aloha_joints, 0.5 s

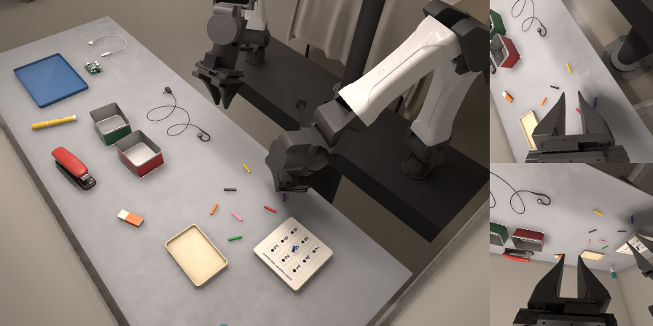R joints 39 4 100 48 101 23, 358 -83 183, 47 13 -87, -23 97 2, 24. L joints 20 8 123 32 65 83, 341 81 107, 11 -49 -86, -85 41 -34, 24. Camera 750 452 751, -42 -48 -77, -76 65 1
[0.343, 0.135, 2.142, 0.564, 1.129, 1.457, 0.32, 0.673, 0.078, 1.751, 0.838, 1.762, 0.398, 0.32]

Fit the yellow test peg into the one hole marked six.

[0.435, 0.442, 1.962, 0.577, 1.013, 1.807, 0.32, 0.476, -0.057, 1.819, 1.002, 1.750, 0.411, 0.32]
